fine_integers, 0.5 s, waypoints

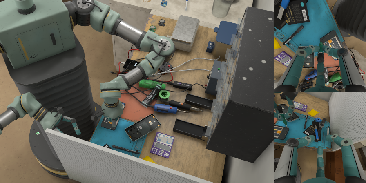R 411 -30 141, 71 50 -50, 49 -86 -15, 36, tips 0 -26 146, 23 13 147, -22 12 146. L 393 162 94, -1 0 -100, -78 -62 0, 6, tips 0 14 146, 9 -5 146, -8 -3 146. Base. Camera 1015 -79 1259, -50 29 -82, 48 87 1
41127,-2981,14109,-23776,-5286,-12941,3550,0,-2592,14647,2282,1315,14679,-2167,1245,14615,39254,16205,9432,28301,-13638,-90,600,0,1377,14588,943,-476,14647,-795,-345,14565,0,0,0

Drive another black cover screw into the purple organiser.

41110,-2968,14120,-23775,-5288,-12946,3574,0,-2535,14609,2228,1325,14621,-2092,1240,14591,39289,16216,9703,28140,-14050,33,1721,-100,-1399,12908,-1125,1419,12878,1204,1454,12868,-7,25,7
